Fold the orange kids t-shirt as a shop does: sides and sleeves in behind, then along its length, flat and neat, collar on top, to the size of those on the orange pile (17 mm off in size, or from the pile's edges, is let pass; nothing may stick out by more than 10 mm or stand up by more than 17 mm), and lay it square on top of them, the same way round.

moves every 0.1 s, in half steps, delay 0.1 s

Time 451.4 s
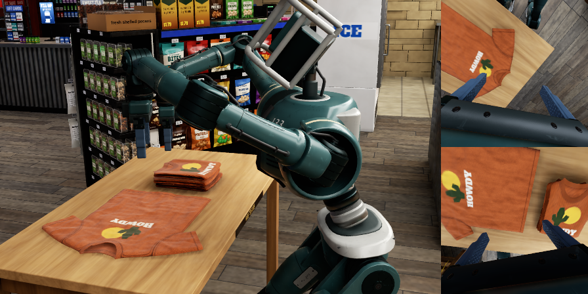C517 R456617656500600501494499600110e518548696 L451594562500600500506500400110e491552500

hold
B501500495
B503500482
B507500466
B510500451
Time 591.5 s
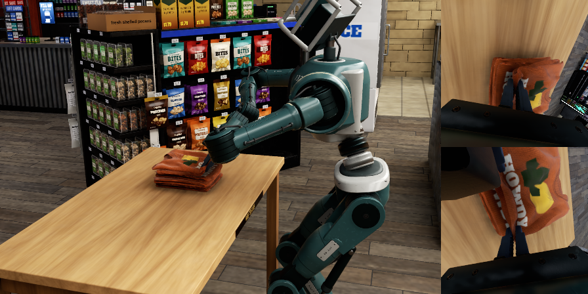C517 R491650715445582515425443534007e530586779 L482651687446582520424443531007e500603602

hold
R500500500500500500526 L500500500500500500525
hold
hold
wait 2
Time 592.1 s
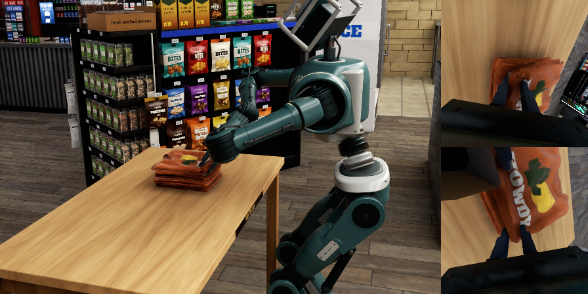C517 R491650715445582515425443534028e530586779 L482651687446582520424443531029e500603602

hold
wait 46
R506498498 L506498498502500499500
R512498496500500497500 L512496496
R515496496499500496500 L515496496500500497500
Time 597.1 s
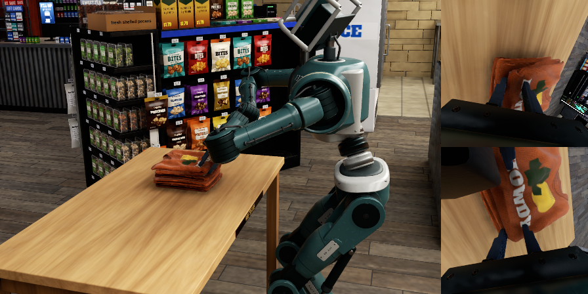C517 R492649715445582515425443534033e530586779 L483650686447582521424443530032e500603601

R515496496499500496500 L515498496499500496500
R515496496499500496500 L516498495498500494500e504512499
R516496495498500494500 L517496492498500494500e507516500
R518496494496500491500 L518496494497500492500e506514501
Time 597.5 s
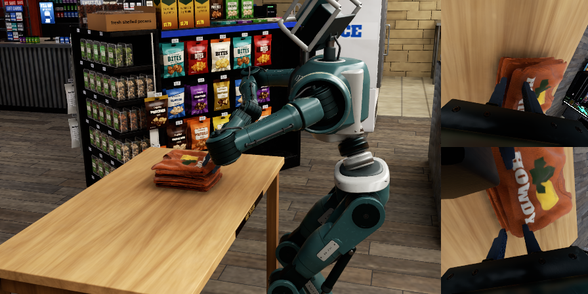C517 R496649714448584514423447535033e530586779 L487650685450584520422446531032e500604601

R518496494497500490500 L518496494496500491500e504512502
R520494493496500488500 L519494496496502488500
R520490493496498488500 L521492494495502486500
R516488495496498488500 L516486495496500488500
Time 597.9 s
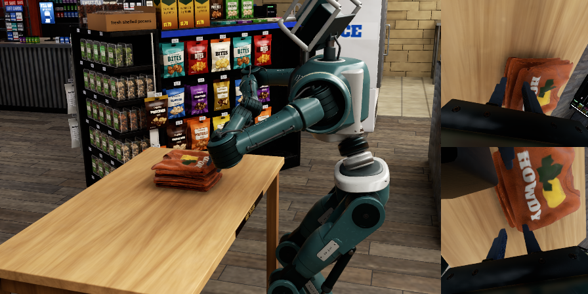C517 R500647712455589511419454536033e530585779 L491648684457588518418453533032e501607601

R513486498498500487500 L512484496496500488500
R509480498498500487500 L509480496496500488500
R506474498496500488500 L506476498496500488500
R503470498494500489500 L504470499496500488500
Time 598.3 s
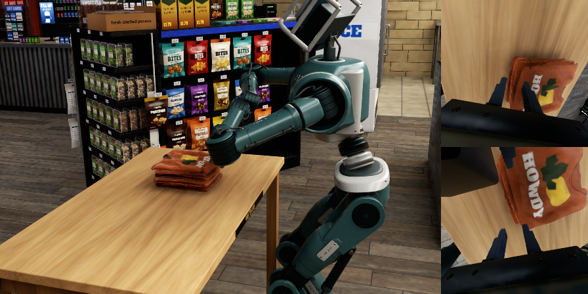C517 R503643712464593508414463537033e530583780 L493644683465593515414462534032e500605602

R502470499497500490500 L502470499497500490500
R498470501498500491500 L500470500497500490500
R497470500498500491500 L500470500496500491500e489470506
R497472502498500491500 L498472501497502492500e490466503
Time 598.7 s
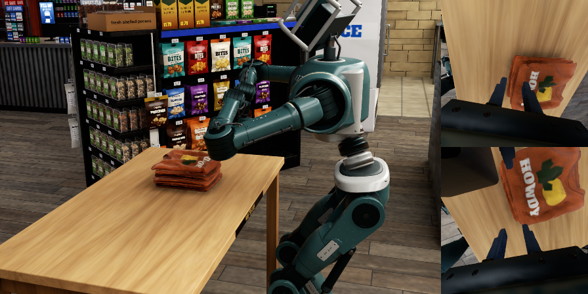C517 R503637711471596506412471537033e531580782 L494638683473596512411471535032e499601603

R494472502497500492500 L494472502498500494500
R492474503498500494500 L492474503498500494500
R492474503498500494500 L492474503498500494500
R491476502498500494500 L491476502498500494500
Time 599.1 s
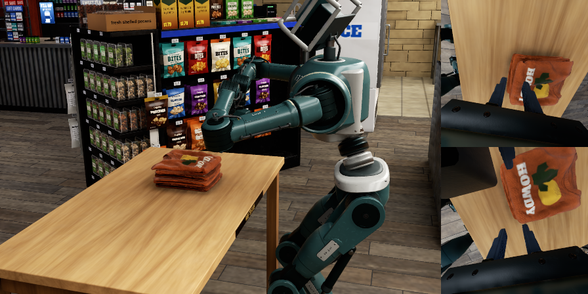C517 R502631712477597504410477538033e532577782 L493632684478597511410476536032e497596605

R490478503499500496500 L491476502498500494500
R490478503499500496500e502484503 L491478502499500496500
R490480503 L490480503499500496500
R490482503500500497500 L491482504
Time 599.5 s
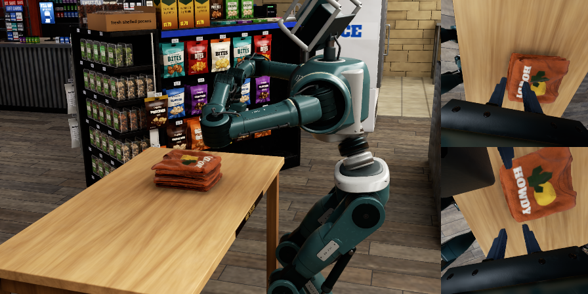C517 R500625712480598503410481538033e532574783 L491627684482598510409480536032e496593606

R492484503499500496500 L491484504499500498500
R492486503 L491486502499500498500
R492490503 L493488500
R496494501
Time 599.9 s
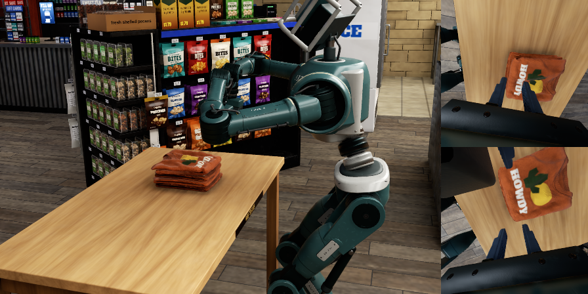C517 R498622713483598502409483538033e532572782 L489623685484598509409482537032e495591608

L498498501
hold
hold
R490502510499500498482 L494502505499502498523
R480502520498500497500 L484504509499502496500
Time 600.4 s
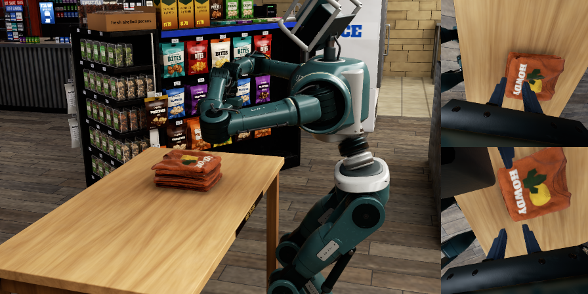C517 R498621713482598502409483538033e532572782 L488622685484598509409482537032e495590608

R472504529498500497500 L477508512498500494500
R467506532498500497500 L472510516
R462508536499500496500 L469512518498500497500
R457510540499500496500 L466512518498500494500
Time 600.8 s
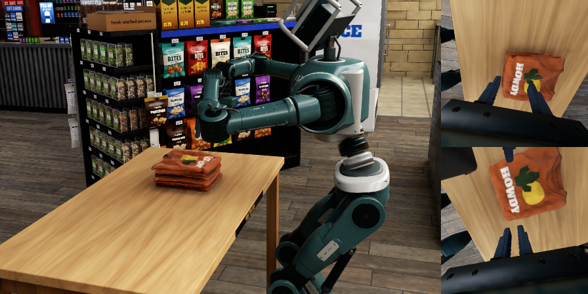C517 R493622718485599501409485538015e534574785 L485624687487599508408485537055e494591611

R453514541498500494500 L464516519498500494500
R449516541498500494500 L463518521498500494500
R447518540499500496500e496504495 L464522519498500494500
R446520538499500496500 L466524518499500496500
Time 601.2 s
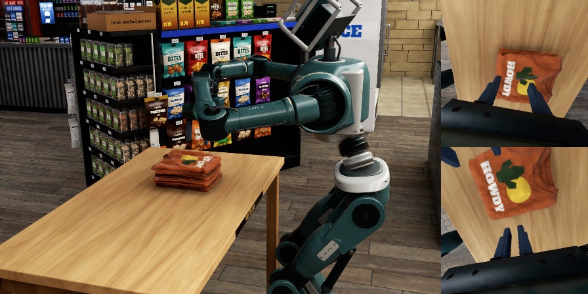C517 R482625728490599499408491538015e535576786 L476627692492600506408491538055e494591617

R445522534499500496500 L466526518499500496500
R447526533498500494500 L466528518498500494500
R450528530499500496500 L470530517498500494500
R452530526499500496500 L475530514499500496500
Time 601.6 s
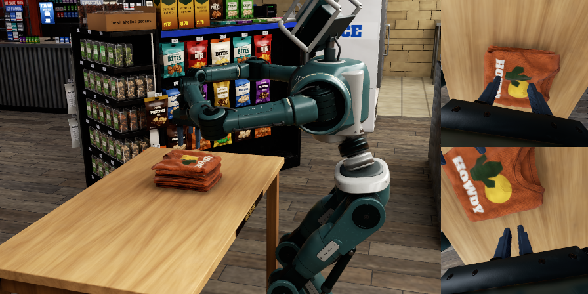C517 R470630736495600498408496538015e532579783 L468633696497600504407496538055e493592624

R457528523 L478530511500500497500
R463526518500502497500 L480528510500500497500
R469522516500500497500 L483522508499500498500
R476516511499500498500 L488516507499500498500
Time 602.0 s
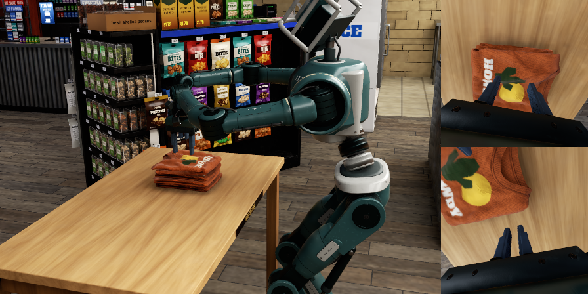C517 R460637741498600497408499539015e528582777 L463640698501600504407499538055e494594629

R486510505 L492510503
R496504501500500500500
hold
hold
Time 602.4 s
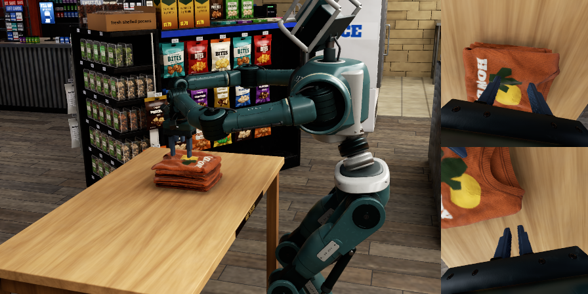C517 R457639743499600496408501539015e526584774 L461643699501600503407500538055e494595631

L500502500
L500506500
L500510500
L500512500
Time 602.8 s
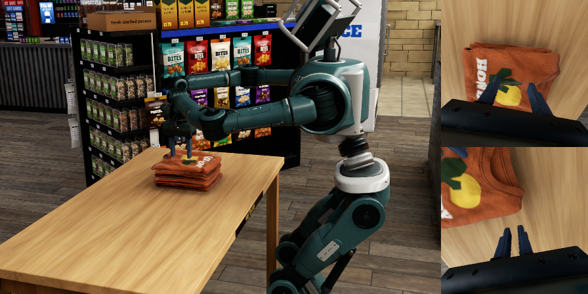C517 R457639743499600496408501539015e526584774 L461643699501600503407500538055e494595631

L500512500
L500512500
L500512500
L500510500
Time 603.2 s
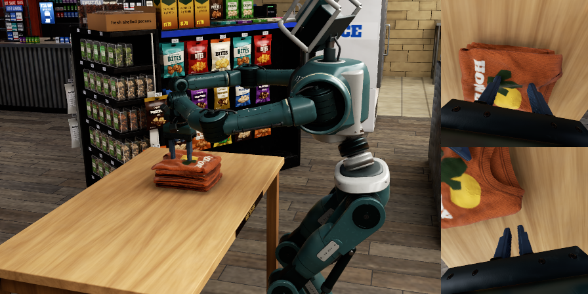C517 R457639743499600496408501539015e526583774 L461646699501600503407500538055e494596631

L500510500
L500510500
L500512500
L500512500
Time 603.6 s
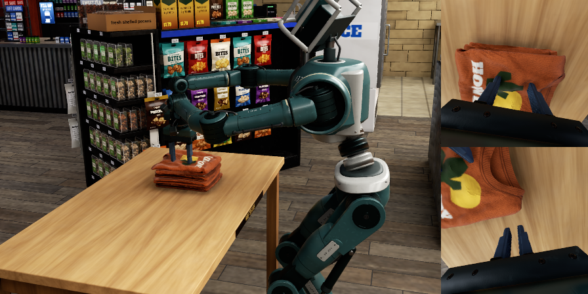C517 R457639743499600496408501539015e526583774 L461648699501600503407500538055e495597631

L500512500
L500510500
L501510502
L501512502
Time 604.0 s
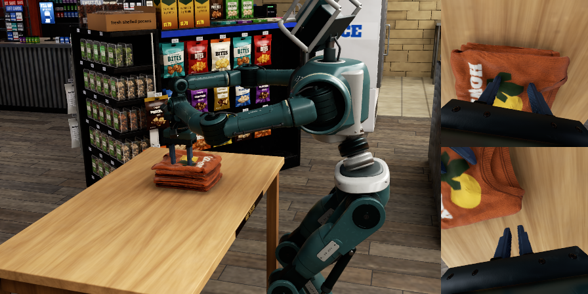C517 R457639743499600496408501539015e526583774 L461651699501600503407500538055e495599631

L500512500
L499510498
L500510500
L500510500
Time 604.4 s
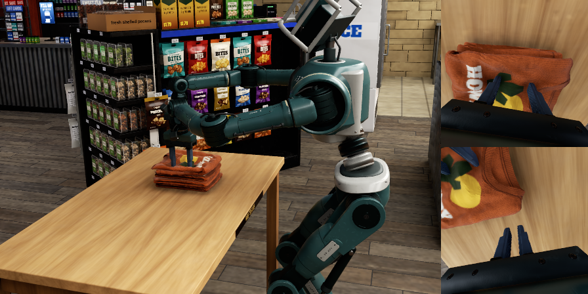C517 R457639743499600496408501539015e526583774 L461653699501600503407500538055e495600631

L500510500
L500512500
L500512500
L500512500
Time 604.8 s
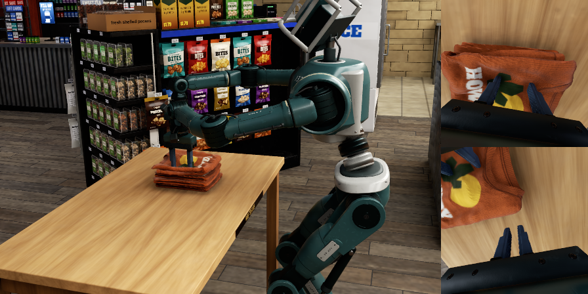C517 R457639743499600496408501539015e526583774 L461655699501600503407500538055e495600631

L500514500
L500514497
L500510497
hold
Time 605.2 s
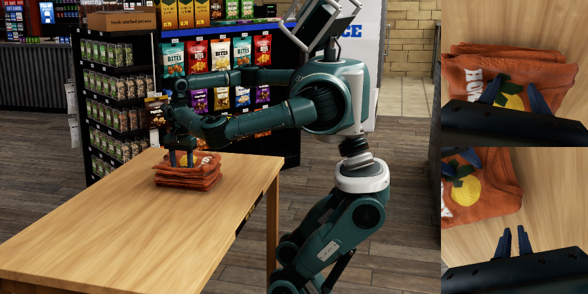C517 R457639743499600496408501539015e526583774 L461656699501600503407500538055e496601631

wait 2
R500504500
R500508500
R500510500
R498512501
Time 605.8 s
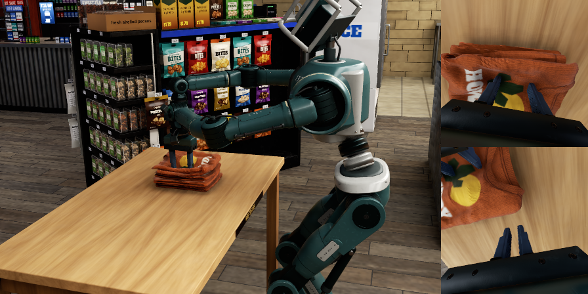C517 R457640743499600496408501539015e526584774 L461656699501600503407500538055e496601631

R498514501
R499516498e498500497
R499518498
R500520500
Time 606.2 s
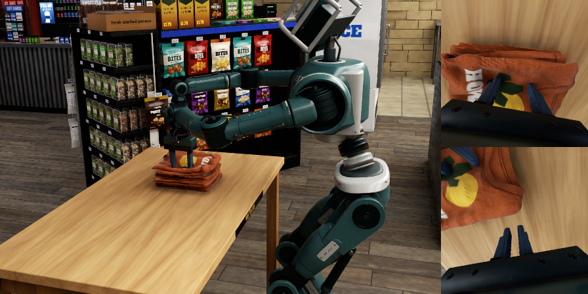C517 R457643743499600496408501539015e526585774 L461656699501600503407500538055e496601631

R500522500
R499518498
R500518497
R500522497
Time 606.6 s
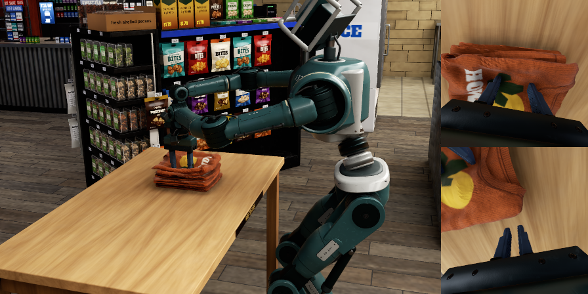C517 R457647742499600496408501539015e526587773 L462656699501600503407500538055e496601631

R498522494
R497520492500498500500
R496514491500496500500
R496510491
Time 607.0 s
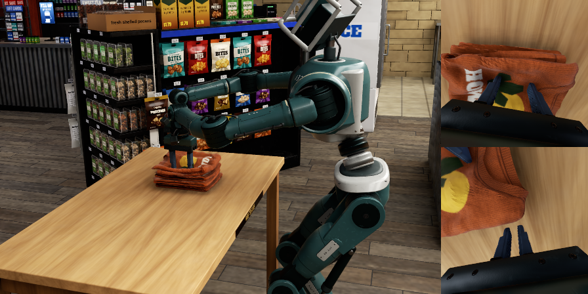C517 R457651741499600496408501538015e526589772 L462656699501600503407500538055e496601631

R496506488500498500500
R496504485500496500500
R494502485
R494500489501498502500
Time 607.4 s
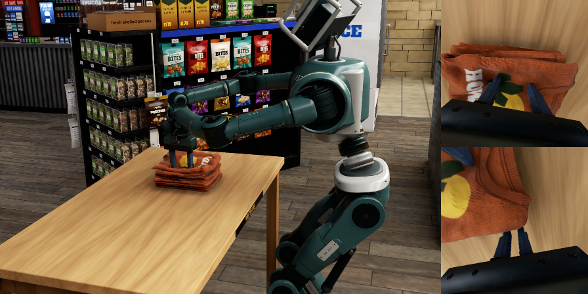C517 R456653739499600496407501536015e525590770 L462656699501600503407500538055e496601631

R497500490
R497500492500498500500
R496500495
R499500498
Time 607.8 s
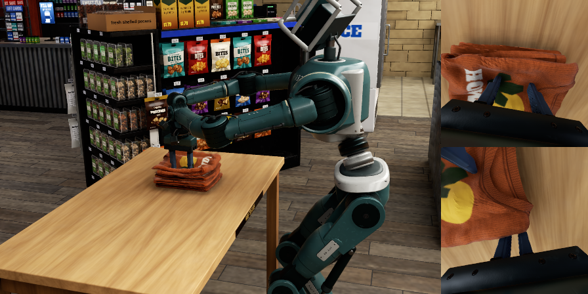C517 R455653736499600497406500534015e524590768 L462656699501600503407500538055e496601631

hold
hold
hold
L499498498
L499492498500498500500
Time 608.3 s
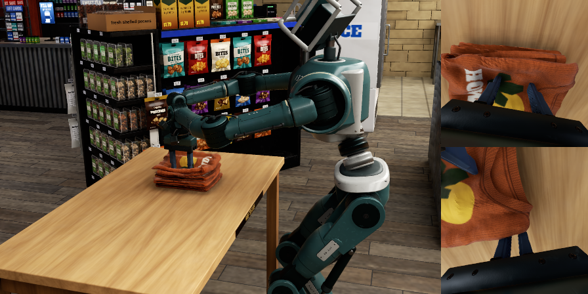C517 R455653736499600497406500534015e524590767 L462656699501600503407500538055e496601631

L500486500
L500478500
L500474500
L500472500
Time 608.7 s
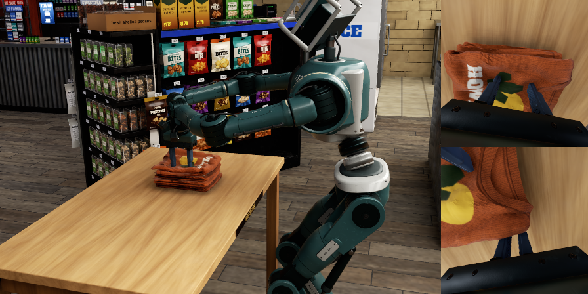C517 R455653736499600497406500534015e524590767 L461653699501600503407500537055e495600631

L500470500
L500470500
L498472501
L499476498
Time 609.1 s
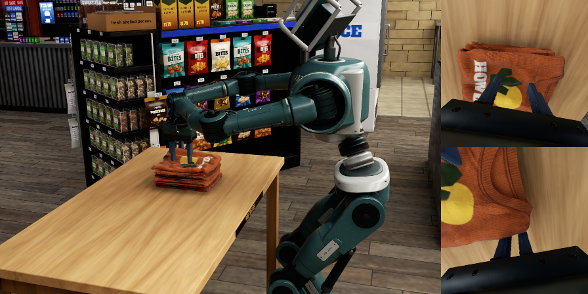C517 R455653736499600497406500534015e524590767 L461646699501600503407500537055e495597631

L500480500
L500486500
L501492502
L500498500
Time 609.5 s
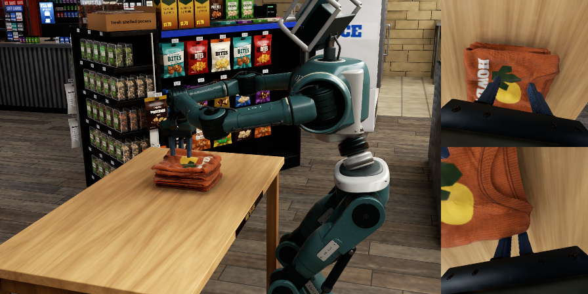C517 R455653736499600497406500534015e524590767 L461642699501600503407500537055e494594631

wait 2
L498500497500500500477
L494498492
L492498489
L492498489
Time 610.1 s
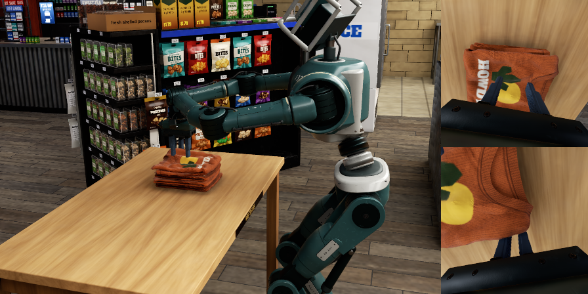C517 R455653736499600497406500534015e524590767 L461642698501600503407500537043e494594630

L490500487
L489500486500498500500
L488498484
L487498482500498500500
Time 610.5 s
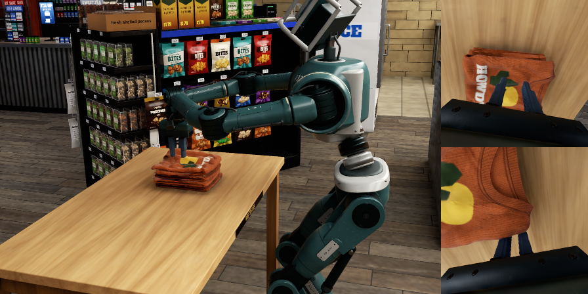C517 R455653736499600497406500534015e524590767 L459642695501600503407500537032e494594628

L487500482
L486500481500498500500
L483500480500496500500
L483500480
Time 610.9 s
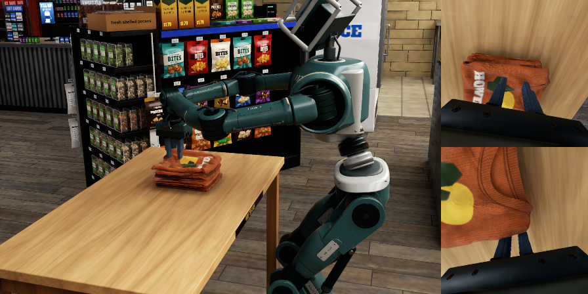C517 R455653736499600497406500534015e524590767 L456642691501600503406500535032e494594626

L483502480500498500500
L480504477500496500500
L479506476500496500500
L480508477500496500500
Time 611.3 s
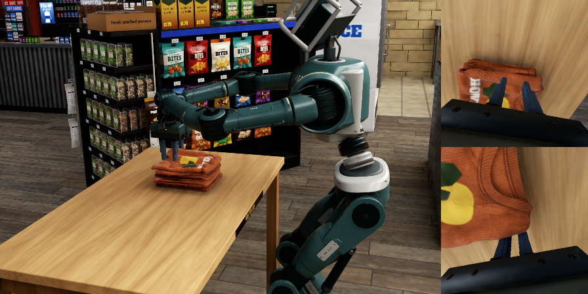C517 R455653736499600497406500534015e524590767 L452642687501600503406500533032e494593624

L481512482500496500500
L484512485500496500500
L488514487
L490518490500498500500
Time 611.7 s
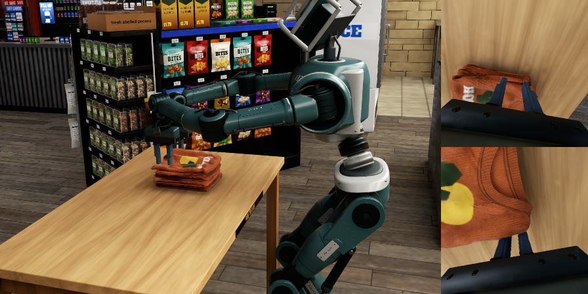C517 R455653736499600497406500534015e524590767 L448644682501600504405500530032e494594622

L491522492500496500500
L494526495
L495528496
L497526500
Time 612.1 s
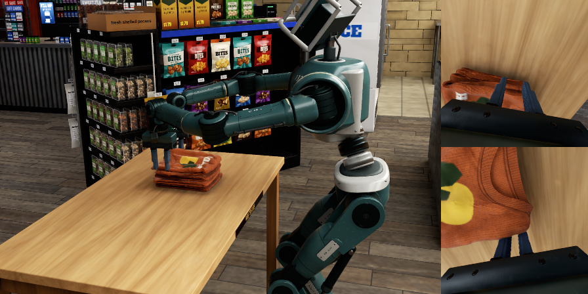C517 R455653736499600497406500534015e524590767 L446649680501600504404500528032e494596622

L500524503
L502524506
L503518508
L503510510
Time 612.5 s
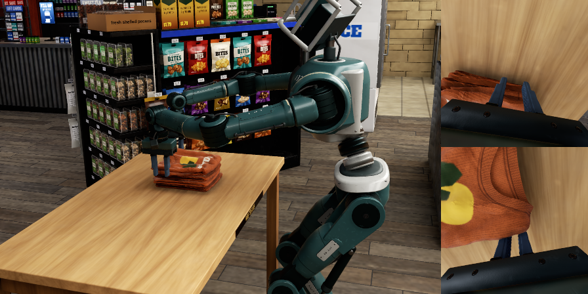C517 R455653736499600497406500534015e524590767 L445655681502600504404500528032e495598623

L503504510
L504502512
L504500512
L504500512
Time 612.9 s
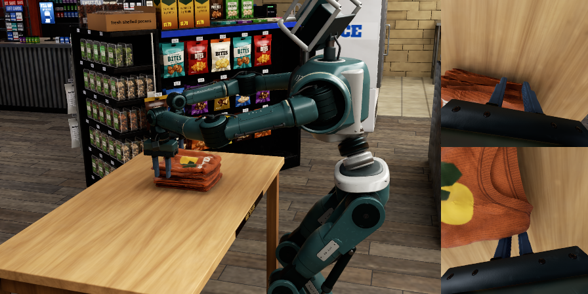C517 R455653736499600497406500534015e524590767 L446656683501600504404500528032e495599625

L502500509
hold
hold
hold
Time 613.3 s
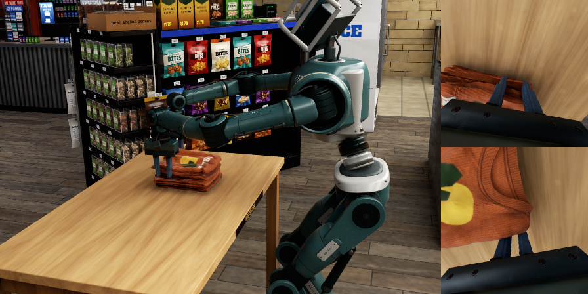C517 R455653736499600497406500534015e524590767 L447656685501600503404500528032e495599626

hold
R503498508 L498496491
R505496514 L496494485498498501500
R506492515 L496492485
R505488514 L498488487500500500500
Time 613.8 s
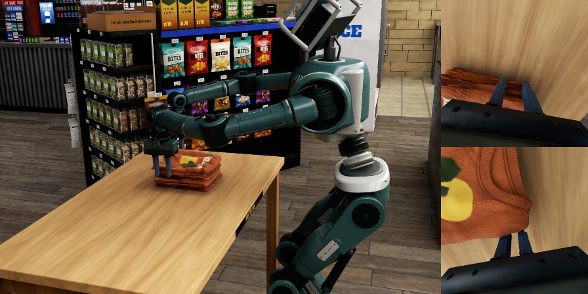C517 R456652738499600497406500534015e524590769 L446655683501600503404500527032e495599625

R506482511 L500482490
R505474504 L501476494
R504468502 L502470496500502500500
R504464502e500474507 L504464495
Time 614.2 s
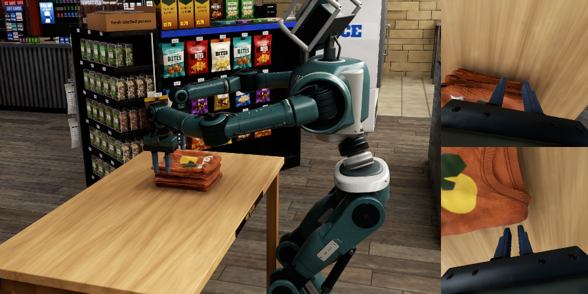C517 R457648740499600497406500534015e526588772 L446651681501600503404500528032e494597623

R509464498 L505462496500502500500
R509464496500500500540 L507462500499502498540
R512464489500500500540 L511464504500504500540
R514466482500502500540 L514464509500504500540
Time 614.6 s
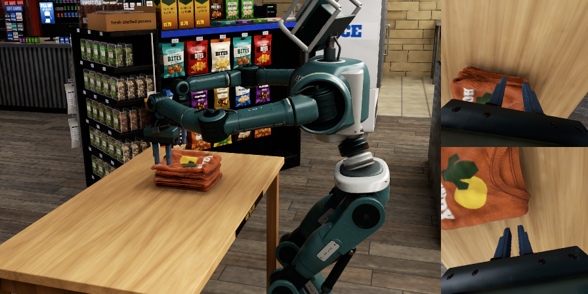C517 R458639739499600497406500534019e526583774 L447642681501600503404500529037e494594621

R518468477500502500540 L517466512500502500540
R518470477500502500540 L519466516500502500540
R518474477499502498540 L520470517500502500540
R519478476499502498540 L520474517500504500540
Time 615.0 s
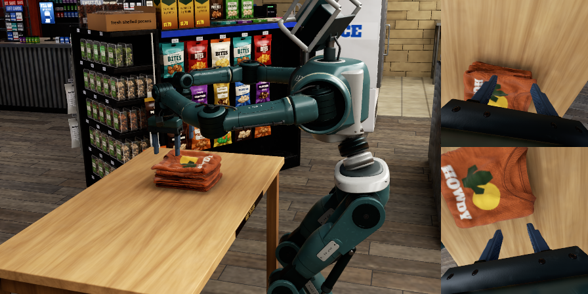C517 R462632734498600497407500536055e527580775 L451635684501600503405500531073e493590621

R519480476500500500540 L520476517500504500532
R518480477500500500540 L519478516
R518484477500502500533 L519482516500502500500
R518488477 L518484517
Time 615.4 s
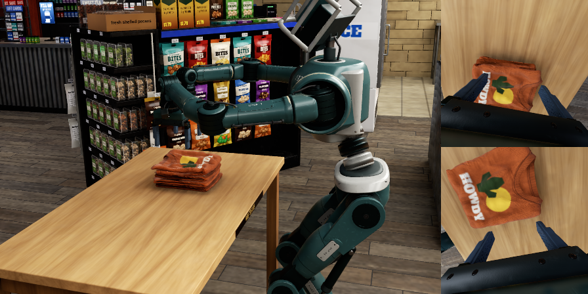C517 R466628729498600497407500537091e527578775 L456629687501600503406500533109e493588622

R516490481 L518486517499502498500
R514490482 L516490515499502498500
R512492486 L512492513500502500500
R510494487499502498500 L510494510
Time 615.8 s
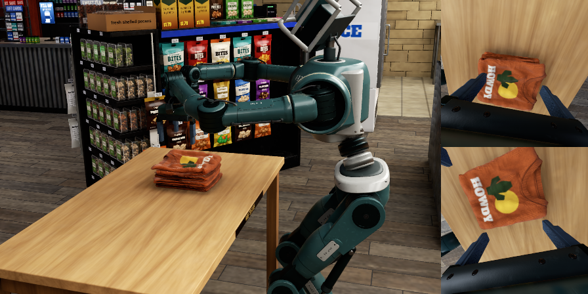C517 R470626725498600497407500537110e527577775 L459627691501600503406500535110e493587624

L506496505
R500500497500500500500
hold
L500500500500502500500
